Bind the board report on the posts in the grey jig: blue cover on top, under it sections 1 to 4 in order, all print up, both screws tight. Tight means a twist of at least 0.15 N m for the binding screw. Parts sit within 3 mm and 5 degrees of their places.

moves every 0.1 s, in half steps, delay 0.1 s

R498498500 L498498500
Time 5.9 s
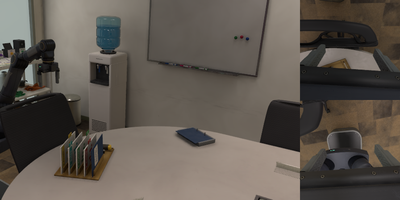C518 R291644634500600500444500417110e215603630 L358632707500600500556500583110e300606748

R498496500 L498496500
R498490500e500490500 L498490500e500490500
R498480500e500478500 L498480500e500478500
R498470500e500468500 L498468500e500468500
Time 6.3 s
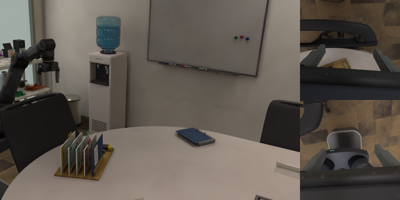C518 R291642634500600500444500417110e215603630 L358630707500600500556500583110e300605748

R498460500e500462500 L498460500e500462500
R498452500e502458500 L498452500e502458498
R498444502e504456499 L498444500e500454492
R498448500e502458500 L498448500e497456493
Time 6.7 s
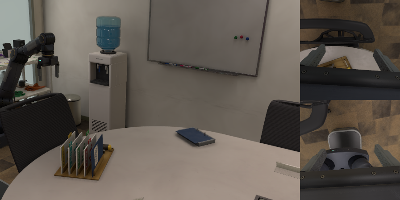C518 R291633634500600500444500417110e215595630 L358621707500600500556500583110e300597747

R498454500e500458500 L496452501e500456498
R498460500e500458500 L496458501e501458504
R498458502e500458500 L498458502e502458502
R498456500e500458500 L498456500e500458500
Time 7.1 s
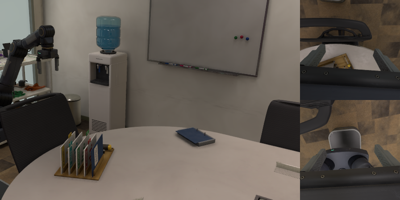C518 R291623634500600500444500417110e215585630 L358611707500600500556500583110e300588747

R496454501e500458500 L498454500e500456498
R496454501e500456500 L498454500e500456498
R498454500e500456502 L498452500e500456498
R498456500e500456502 L498456500e500456498
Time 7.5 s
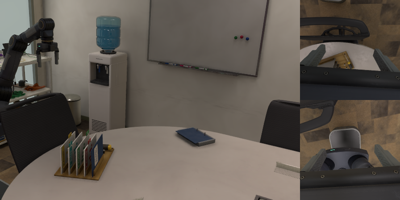C518 R291615634500600500444500417110e215576630 L358602707500600500556500583110e300578747

R498454500e502456500 L498454500e500456500
R498456500e500456500 L496456501e500458502
R498456500e500456500 L496454501e500458502
R498454502e500458500 L498454502e500456498
